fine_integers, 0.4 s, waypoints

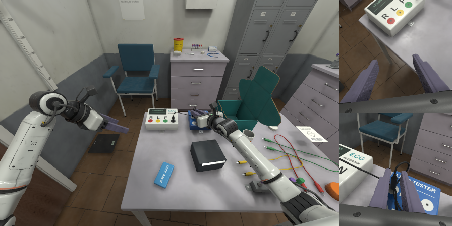R 657 -313 85, 91 9 -40, 9 -100 0, 20. L 580 91 153, 34 -48 -81, -82 -57 0, 70. Base. Camera 152 -22 553, 74 -20 -65, -26 -96 0
65657,-31293,8506,-25785,-1164,-16953,1992,57953,9065,15293,24338,-12654,7893,7047,0,0,0

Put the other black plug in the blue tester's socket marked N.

65286,-31358,6649,-26859,-1218,-15316,2050,57978,9070,15283,24338,-12653,7892,7047,12,-10,-2
